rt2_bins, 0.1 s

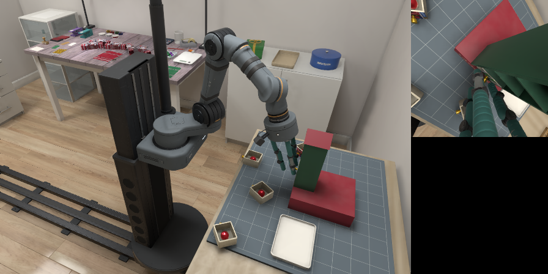R 540 -8 119, 35 1 -94, 94 1 35, 36. Base. Camera 561 -795 804, -32 73 -61, 92 40 0

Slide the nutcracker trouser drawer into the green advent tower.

0 121 128 129 128 128 128 183 128 128 128
